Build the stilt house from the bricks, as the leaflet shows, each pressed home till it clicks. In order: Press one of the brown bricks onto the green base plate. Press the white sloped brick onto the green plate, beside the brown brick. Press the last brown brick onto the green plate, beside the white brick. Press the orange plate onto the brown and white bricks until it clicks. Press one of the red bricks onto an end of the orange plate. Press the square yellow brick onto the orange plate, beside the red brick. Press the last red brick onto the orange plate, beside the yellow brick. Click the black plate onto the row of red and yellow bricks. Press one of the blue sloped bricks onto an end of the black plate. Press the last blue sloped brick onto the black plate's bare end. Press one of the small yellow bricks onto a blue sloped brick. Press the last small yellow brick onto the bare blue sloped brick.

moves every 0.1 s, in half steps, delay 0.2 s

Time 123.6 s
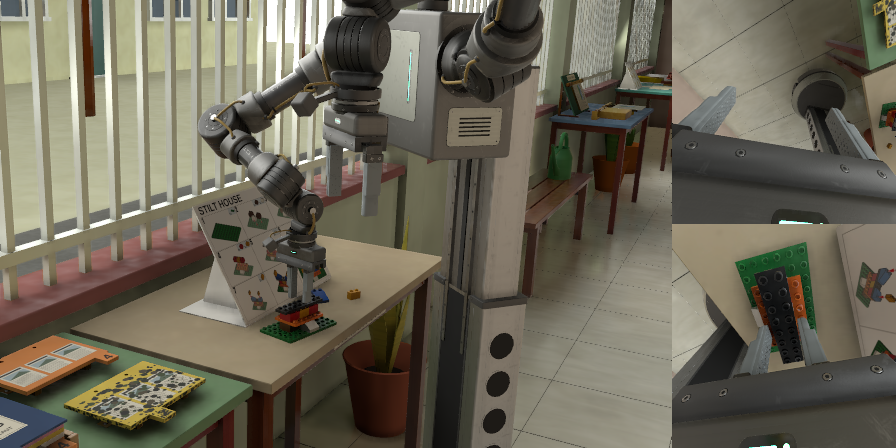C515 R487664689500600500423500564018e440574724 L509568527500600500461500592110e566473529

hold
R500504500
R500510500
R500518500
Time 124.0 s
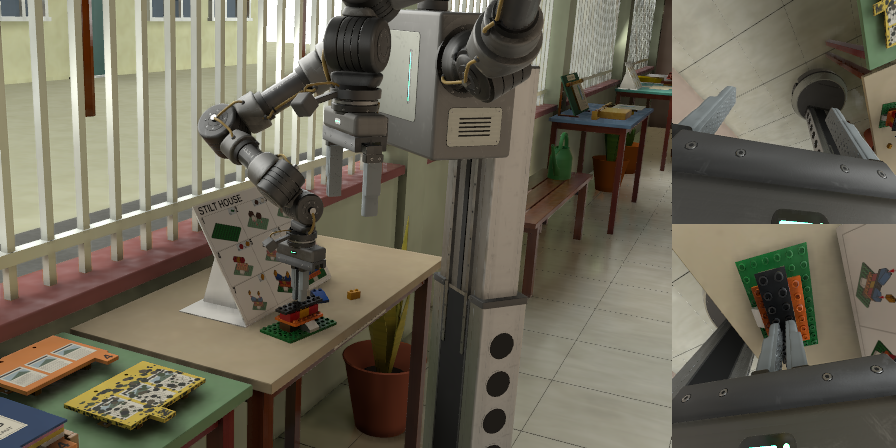C515 R487664689500600500423500564007e440574724 L509568527500600500461500592110e566473529

R501522502
R501530502
R501536502
R501536502
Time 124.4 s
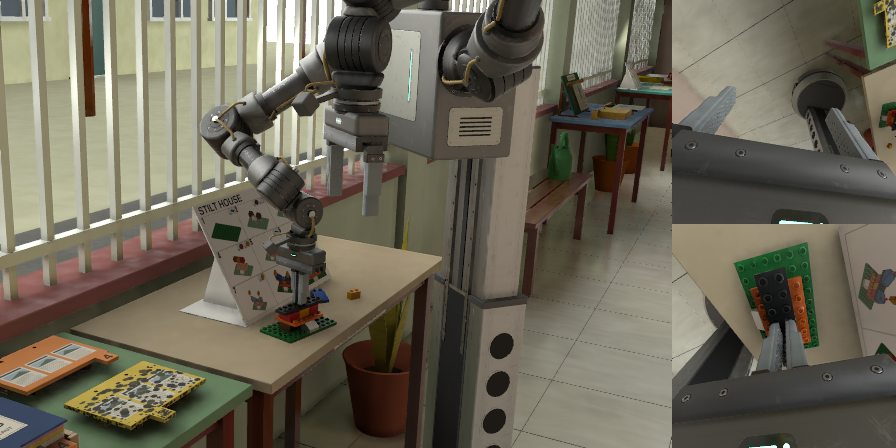C515 R487666689500600500423500564006e441575725 L509567527500600500461500592110e566473529

R496502500500500500500
hold
R496502500
hold
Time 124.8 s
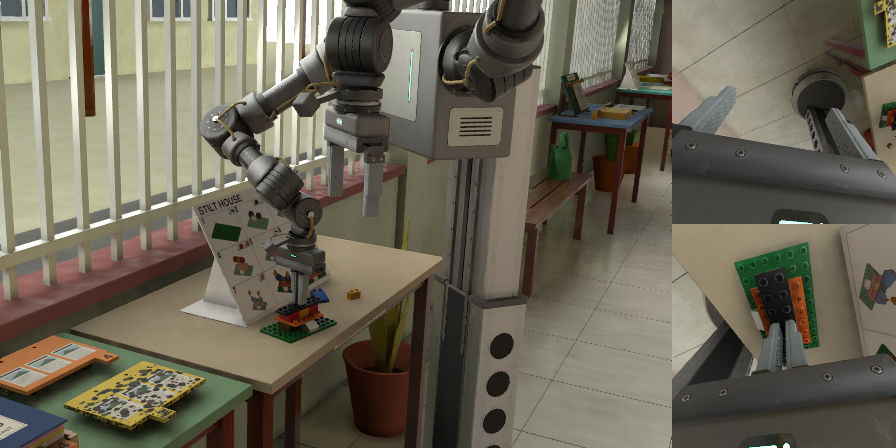C515 R487666689500600500423500564007e441575725 L509568527500600500461500592110e566473529

R497502499
R500498500
R500476500
R501454504500496500540
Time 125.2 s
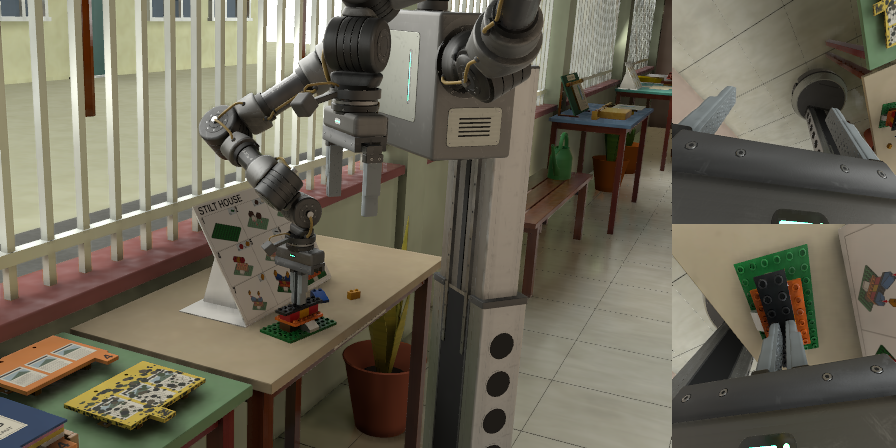C515 R487666689500600500423500564007e440575725 L509568527500600500461500592110e566473529

R506452519500482500540
R509464537500470500540
R512482556500462500540
R515496563500462500531
